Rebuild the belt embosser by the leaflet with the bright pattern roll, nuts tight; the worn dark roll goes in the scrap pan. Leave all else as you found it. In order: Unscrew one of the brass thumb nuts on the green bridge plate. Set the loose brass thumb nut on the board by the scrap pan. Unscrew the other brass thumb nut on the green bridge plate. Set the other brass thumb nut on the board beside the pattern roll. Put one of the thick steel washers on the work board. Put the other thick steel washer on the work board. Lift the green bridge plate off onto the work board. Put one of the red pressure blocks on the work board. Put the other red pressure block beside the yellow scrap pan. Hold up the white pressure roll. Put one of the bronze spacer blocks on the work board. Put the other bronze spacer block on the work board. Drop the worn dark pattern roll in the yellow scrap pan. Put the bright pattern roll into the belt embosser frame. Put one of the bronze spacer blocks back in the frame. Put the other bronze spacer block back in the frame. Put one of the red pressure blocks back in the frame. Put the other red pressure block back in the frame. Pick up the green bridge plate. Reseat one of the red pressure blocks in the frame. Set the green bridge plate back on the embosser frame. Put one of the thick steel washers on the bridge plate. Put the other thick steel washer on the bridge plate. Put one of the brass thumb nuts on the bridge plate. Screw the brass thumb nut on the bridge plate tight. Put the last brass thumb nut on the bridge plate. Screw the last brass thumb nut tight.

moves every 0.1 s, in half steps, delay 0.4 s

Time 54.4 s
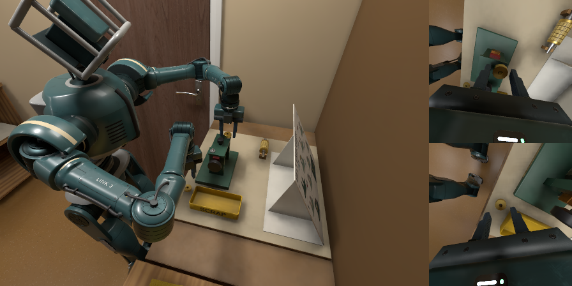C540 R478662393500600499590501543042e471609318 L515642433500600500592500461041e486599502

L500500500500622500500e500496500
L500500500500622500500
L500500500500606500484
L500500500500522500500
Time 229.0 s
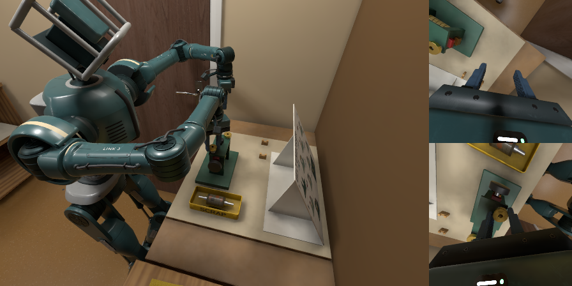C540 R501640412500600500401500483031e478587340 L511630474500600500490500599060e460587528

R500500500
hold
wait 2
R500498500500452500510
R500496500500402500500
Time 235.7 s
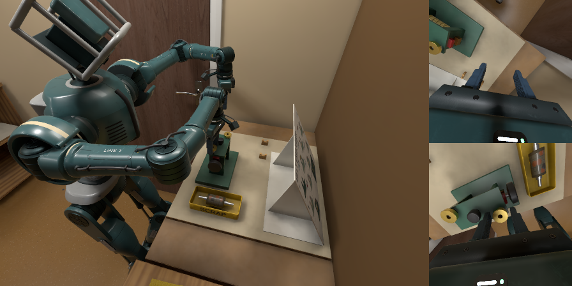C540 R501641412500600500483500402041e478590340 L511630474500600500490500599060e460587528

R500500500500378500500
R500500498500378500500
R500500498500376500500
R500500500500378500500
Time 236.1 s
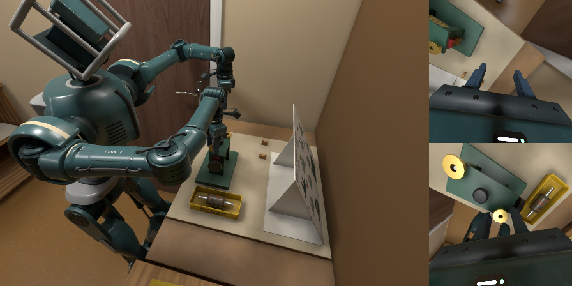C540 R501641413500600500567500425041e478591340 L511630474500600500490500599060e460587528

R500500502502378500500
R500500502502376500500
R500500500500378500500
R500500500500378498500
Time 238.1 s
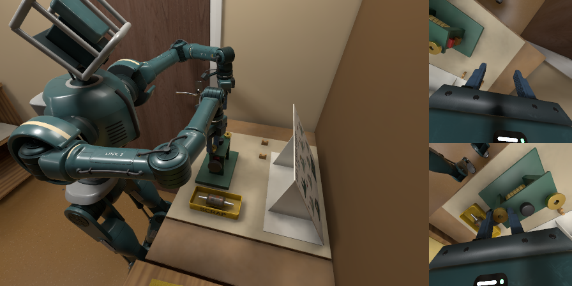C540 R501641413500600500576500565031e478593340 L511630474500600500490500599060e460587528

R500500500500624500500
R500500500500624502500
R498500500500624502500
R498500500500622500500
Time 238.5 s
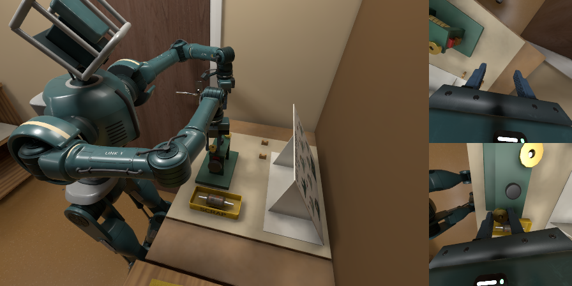C540 R501641413500600500598500482031e478592340 L511630474500600500490500599060e460587528

R498500500500622500500
R498500500500622500500
R498500500500622502500
R498500500500622502500
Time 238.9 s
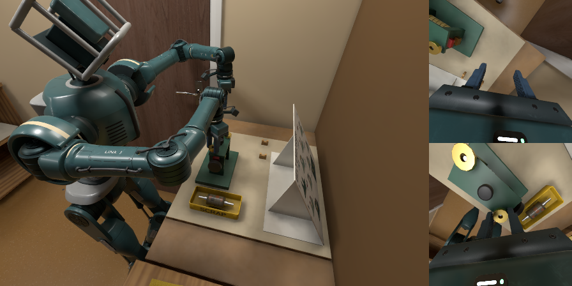C540 R501641413500600500546500411031e478591340 L511630474500600500490500599060e460587528

R498500500500622500500
R498500500500622500500
R498500500500624500500
R498500500500624500500
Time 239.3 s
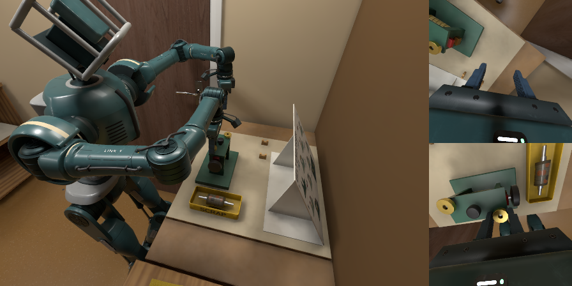C540 R501641412500600500461500408031e478589340 L511630474500600500490500599060e460587528

R500500500500614500500e500502500
R500500500500572500500
R500500500500528500500
hold
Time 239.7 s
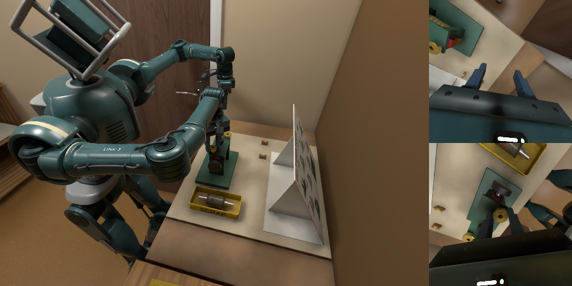C540 R501641412500600500404500474031e478588340 L511630474500600500490500599060e460587528

hold
R500500500500450500510
R500500500500402500500
R500500500500380500500
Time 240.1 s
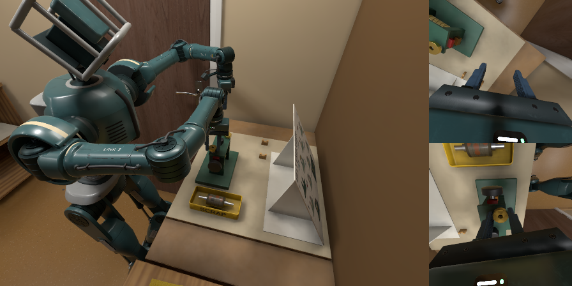C540 R501641412500600500400500505031e478588340 L511630474500600500490500599060e460587528

R500500500500378500500
R500500500500376500500
R500500500500378500500
R500500500500376500500
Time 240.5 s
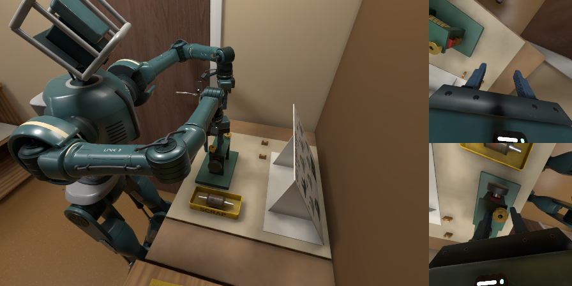C540 R501641412500600500413500451041e478589340 L511630474500600500490500599060e460587528

R500500500500378500500
R500500500500378500500
R500500500500378500500
R500500500502378500500
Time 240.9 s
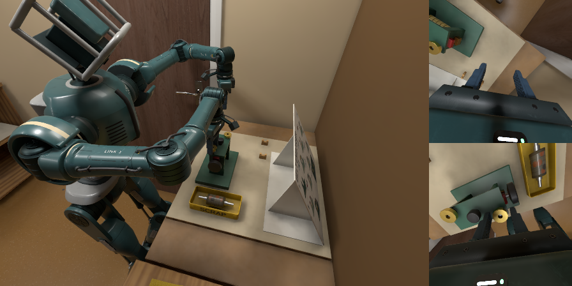C540 R501641412500600500484500401041e478591340 L511630474500600500490500599060e460587528

R500500500502376500500
R500502500500378498500
R500502500500378498500
R500500500500378500500
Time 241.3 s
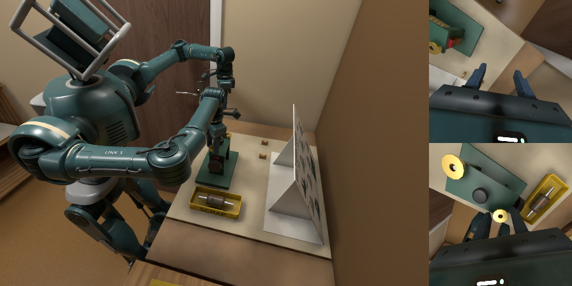C540 R501641413500600500567500426041e478592340 L511630474500600500490500599060e460587528

R500498500500378500500
R500500502500378500500
R500500500500376500500
R500500500500378500500
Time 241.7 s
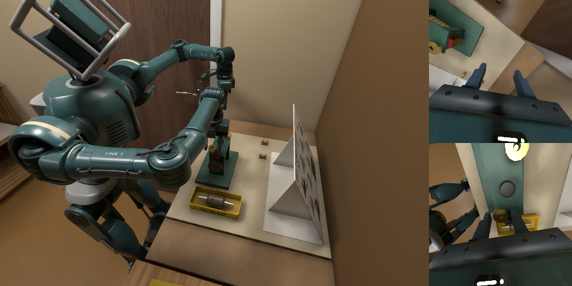C540 R501641412500600500600500506041e478593340 L511630474500600500490500599060e460587528

R500500500500378500500
R500500500500376500500
R500500500500376500500
R500500500500378500500
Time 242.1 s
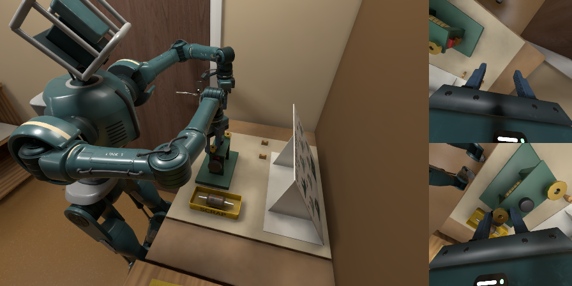C540 R501641413500600500558500581041e478594340 L511630474500600500490500599060e460587528

R500500500500394500484
R500500500500476500500
R500500500500568500500
R500500500500614500500
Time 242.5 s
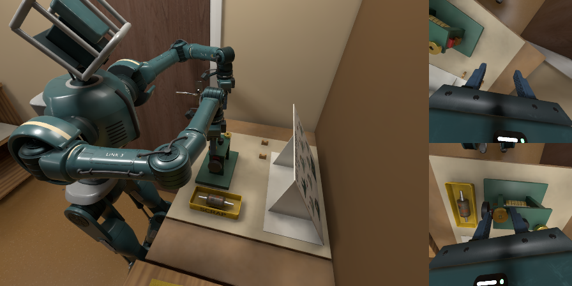C540 R501641413500600500473500596041e478594340 L511630474500600500490500599060e460587528

R500500500500622500500
R500500500500624500493
R500500500500624500500
R500500500500624500500
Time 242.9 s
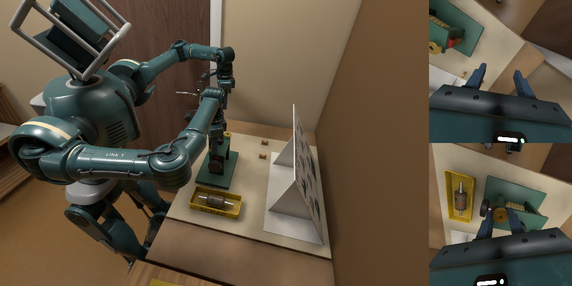C540 R501641413500600500496500600031e478594340 L511630474500600500490500599060e460587528

R500500500500622500500
R500500500500622500500
R500500500500622500500
R500500500500624500500
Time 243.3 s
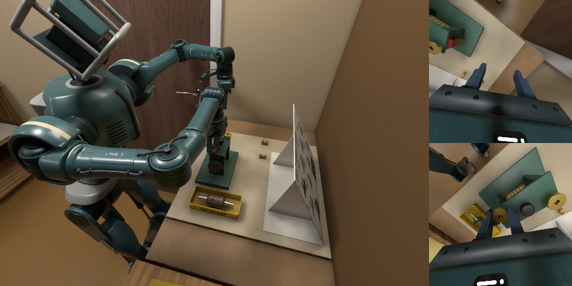C540 R501641413500600500576500565031e478593340 L511630474500600500490500599060e460587528

R500500500500622500500
R500500500500622500500
R500500500500622500500
R500500500500624500500
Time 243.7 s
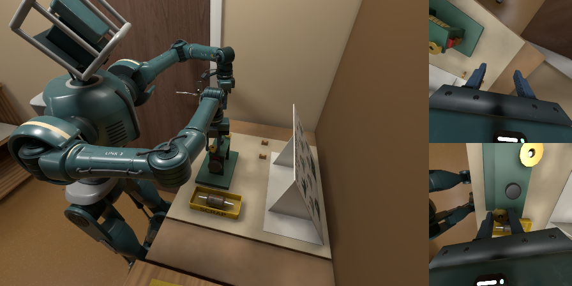C540 R501641413500600500598500481031e478592340 L511630474500600500490500599060e460587528

R500500500502624500500
R500500500502622500500
R500500500500622502500
R500500500500624502500
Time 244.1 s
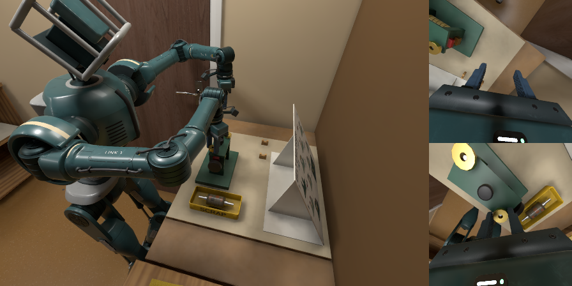C540 R501641413500600500547499411031e478591340 L511630474500600500490500599060e460587528

R500500500500624500500
R500500500500624500500
R500500500500622500500
R500500500500622500500
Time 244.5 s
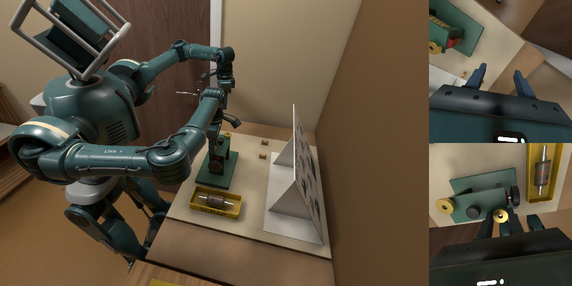C540 R501642412500600500460500408031e478590340 L511630474500600500490500599060e460587528

R500500500500614500500
R500500500500574500500
hold
hold
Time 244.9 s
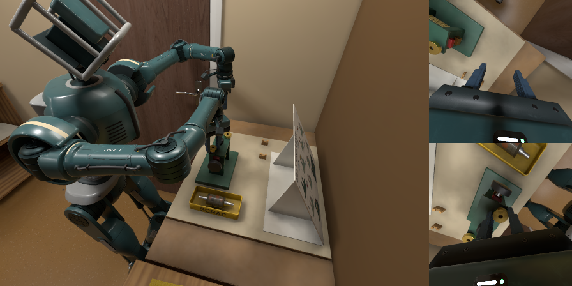C540 R501642412500600500403500474031e478589340 L511630474500600500490500599060e460587528

hold
R500500500500450500510
R500500500500400500500
R500502500500380500500
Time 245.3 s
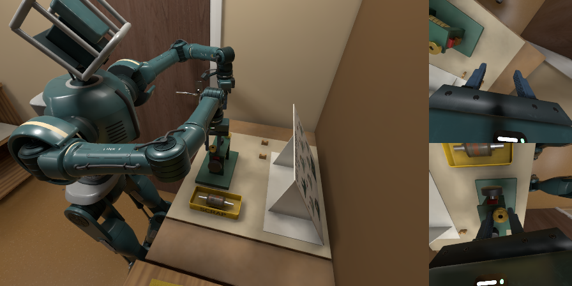C540 R501642412500600500400500506031e478588340 L511630474500600500490500599060e460587528

R500500500500378500500
R500500500500378500500
R500500500500378500500
R500500500500378500500
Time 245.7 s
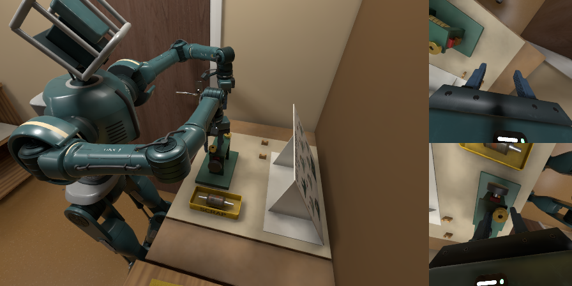C540 R501642412500600500413500451041e478589340 L511630474500600500490500599060e460587528

R500500500500378498500
R500500500502378498500
R500500500500376500500
R500500500500378500500
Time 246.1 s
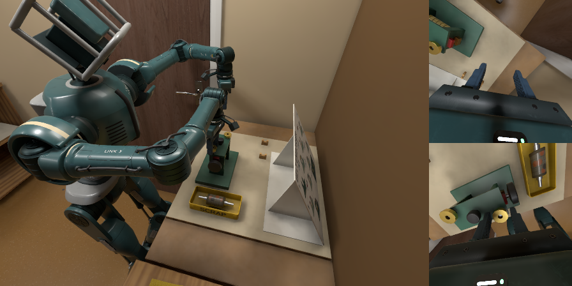C540 R501642412500600500483500401041e478591340 L511630474500600500490500599060e460587528

R500500502500378500500
R500500500500376500500
R500500500500376500500
R500500500500378500500
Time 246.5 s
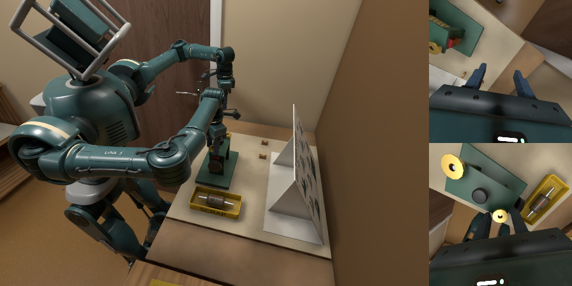C540 R501642413500600500566500425041e478592340 L511630474500600500490500599060e460587528

R500500500500378500500
R500500500500378500500
R500500500502376500500
R500500500502378500500
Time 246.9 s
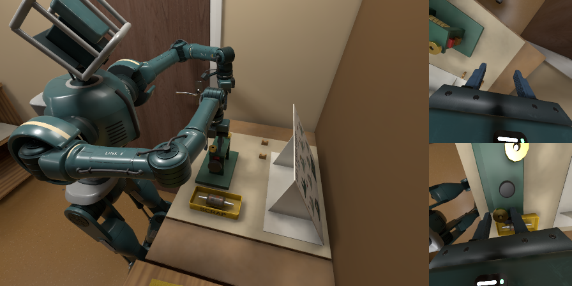C540 R501642413500600500600500505041e478593340 L511630474500600500490500599060e460587528

R500500500500378498500
R500500500500378498500
R500500500500376500500
R500500500500376500500
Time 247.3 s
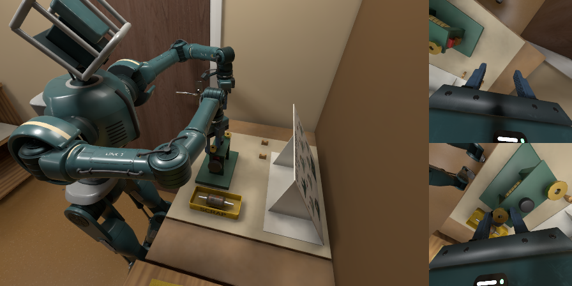C540 R501642413500600500558500581041e478594340 L511630474500600500490500599060e460587528

R500500500500394500484
R500500500500478500500
R500502500500566500500
R500502500500612500500
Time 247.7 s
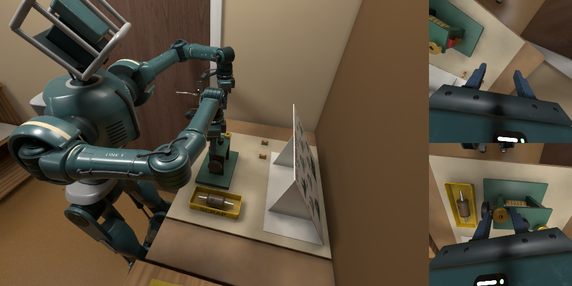C540 R501642413500600500473500596041e478594340 L511630474500600500490500599060e460587528

R500502500500624500500
R500502500500624502492
R500502500500622502500
R500502500500622502500
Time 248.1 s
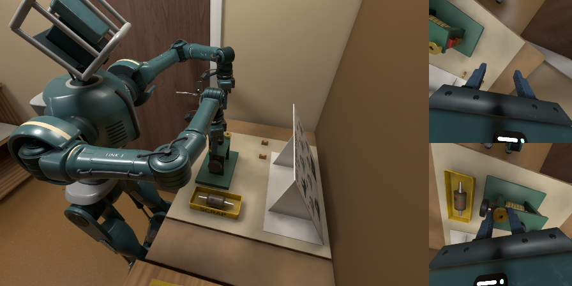C540 R501642413500600500496500600031e478594340 L511630474500600500490500599060e460587528

R500502500500622500500
R500502500500622502500
R500502500500624502500
R500502500500622502500
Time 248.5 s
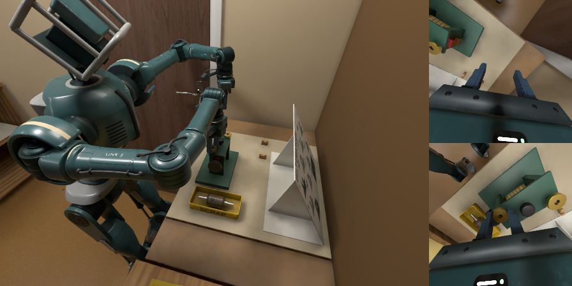C540 R501642413500600501576500565031e478593340 L511630474500600500490500599060e460587528

R500502500500622502500
R500502500500624502500
R500502500500624502500
R500502500500622502500
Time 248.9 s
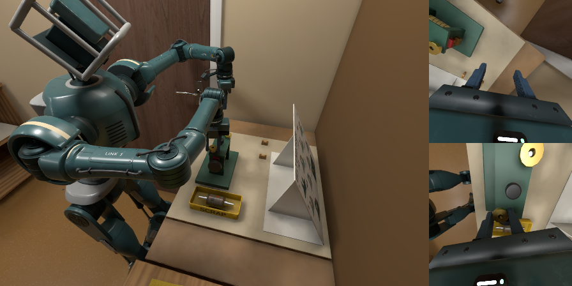C540 R501642412500600500598500481031e478592340 L511630474500600500490500599060e460587528

R500502500500622502500
R500502500500624500500
R500502500500624500500
R500502500500622500500
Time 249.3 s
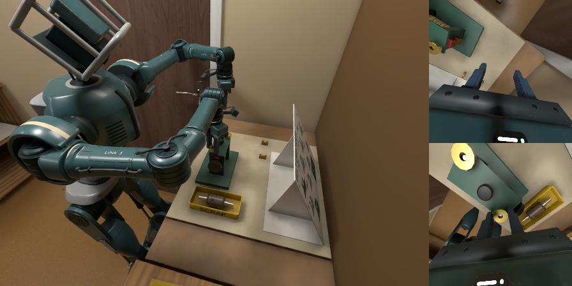C540 R501642412500600500547500412031e478591340 L511630475500600500490500599060e460587528

R500502500500622502500
R500502500500624502500
R500502500500624500500
R500500500500500500500
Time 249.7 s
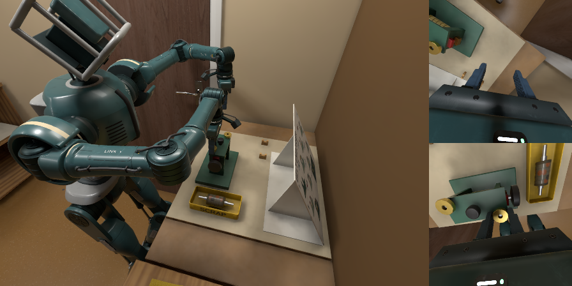C540 R501642413500600500461500408031e478590340 L511630474500600500490500599060e460587528

R500500500500448500504
hold
hold
hold
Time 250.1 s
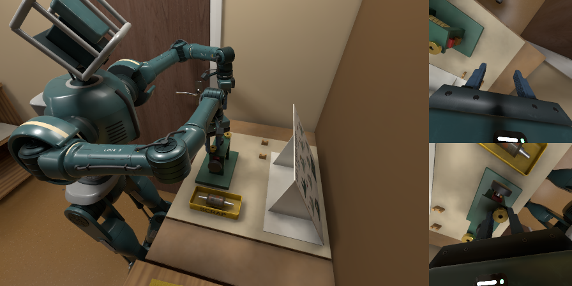C540 R501642413500600500417500444031e478589340 L511630475500600500490500599060e460587528

R500500500500504500500
R500500500500528500500
R500500500500554500500
R500500500500564500500
R500500500500560500500
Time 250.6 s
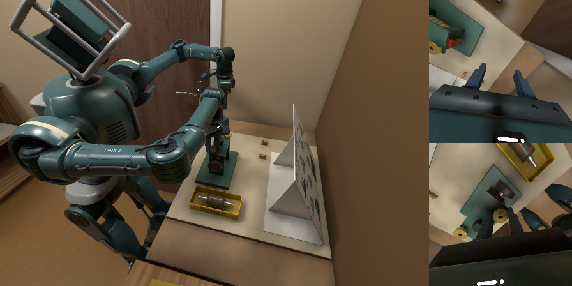C540 R501642413500600500424500435030e478589340 L511630474500600500490500599060e460587528

R500500500500546500500
R500498500500532500511
R500500500500518500500
R500500500
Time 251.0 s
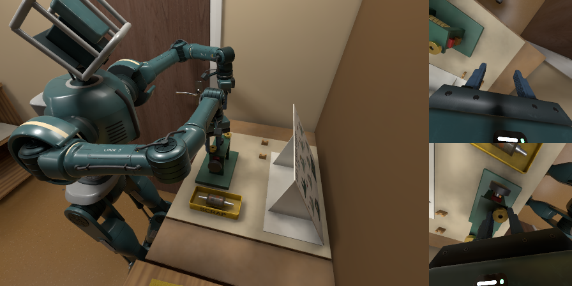C540 R501642413500600500405500469031e478589340 L511630474500600500490500599060e460587528

hold
R500496500
R500474500
R498450496500500500518
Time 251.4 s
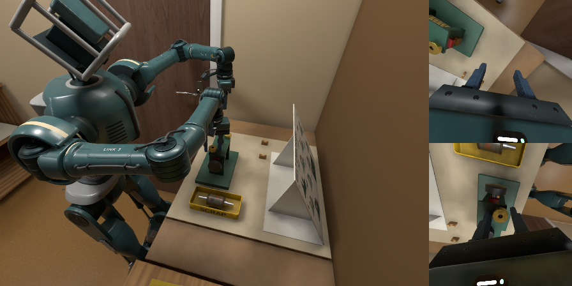C540 R501642413500600500401500484042e478588340 L511630474500600500490500599060e460587528

R486440468500496500500
R473446436500494500500
R462466411500492500500
R456488400500490502500
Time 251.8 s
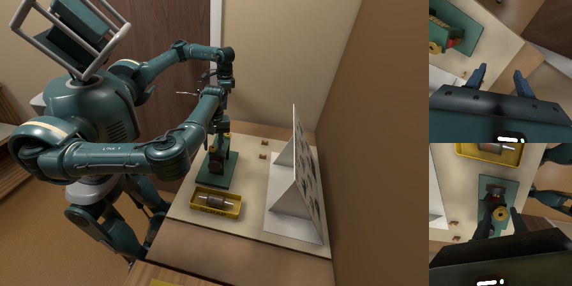C540 R501637412500600500401500484047e477586340 L511630474500600500490500599060e460587528

R454498396500490502500
R456500398500490502500
R462500415500490500500
R473502440
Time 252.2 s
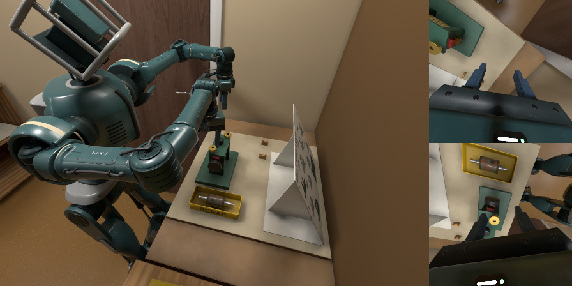C540 R494629396501600500402501478060e473582323 L511630474500600500490500599060e460587528

R486502468500496502500
hold
hold
R500500500
